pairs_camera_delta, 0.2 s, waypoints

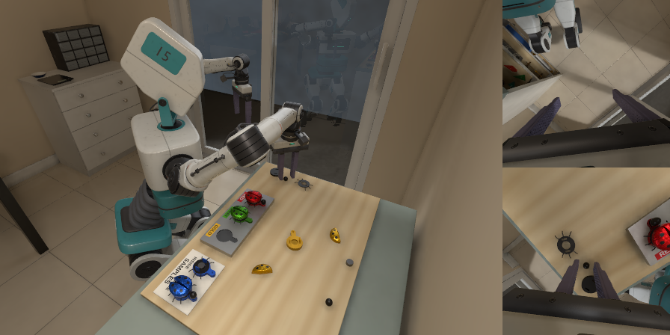R 135 30 1047, 1 81 58, -97 15 -20, 36. L -43 -253 1360, 1 81 58, -42 -52 74, 128. Base. Camera 672, -1 -81 -58

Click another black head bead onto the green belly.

R: position x=+0 y=+9 z=+6 rotation rx=+0.1 ry=+0.0 rz=-0.1 grip=-36 | L: position x=+0 y=+0 z=+0 | base forward=+0 left=+0 turn_left=+0.0
